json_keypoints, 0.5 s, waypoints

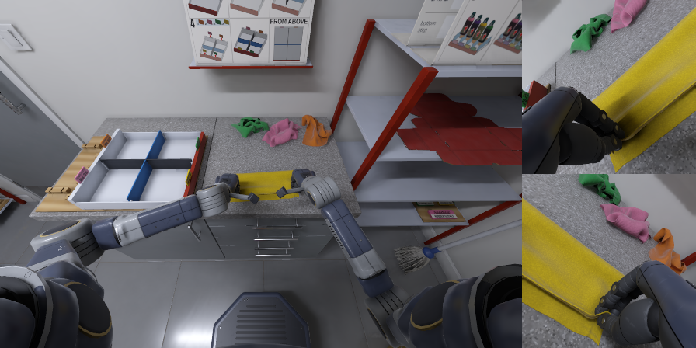R 513 -132 24, 14 1 -99, 99 10 14, 0, tips 15 42 124, 23 49 124, 5 49 124, -10 43 56, -22 42 51. L 493 98 22, 13 -1 -99, -99 7 -13, 0, tips 18 -44 125, 26 -51 126, 6 -43 122, -10 -43 56, -22 -42 51. Base. Head 0 52. Camera 108 0 635, 61 0 -79, 0 -100 0
{"right": {"points": [497.0, -133.7, 143.1, 503.3, -133.5, 22.8, 523.1, -131.5, 25.5], "thumb": [15.0, 42.1, 123.5], "index": [23.4, 48.9, 124.4], "middle": [5.5, 49.0, 123.9], "ring": [-10.0, 43.2, 55.5], "little": [-21.9, 41.8, 50.6]}, "left": {"points": [476.7, 99.2, 140.9, 482.7, 98.7, 20.7, 502.5, 97.4, 23.3], "thumb": [17.7, -44.2, 125.0], "index": [26.0, -51.0, 126.0], "middle": [5.8, -43.0, 122.4], "ring": [-10.1, -42.6, 55.6], "little": [-21.8, -42.0, 50.9]}, "base": [0.0, 0.0, 0.000], "head": [0.000, 0.908]}

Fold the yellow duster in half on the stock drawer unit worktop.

{"right": {"points": [495.8, -134.2, 142.5, 499.9, -133.9, 22.1, 519.7, -132.0, 24.5], "thumb": [18.0, 63.1, 113.5], "index": [21.4, 41.9, 120.4], "middle": [5.5, 42.0, 118.9], "ring": [-10.0, 43.2, 58.5], "little": [-21.9, 41.8, 52.6]}, "left": {"points": [473.3, 99.2, 140.5, 478.4, 98.7, 20.2, 498.2, 97.4, 22.7], "thumb": [17.7, -69.2, 114.0], "index": [20.0, -38.0, 120.0], "middle": [4.8, -39.0, 119.4], "ring": [-10.1, -41.6, 58.6], "little": [-21.4, -41.8, 51.4]}, "base": [-0.8, -0.1, 0.000]}
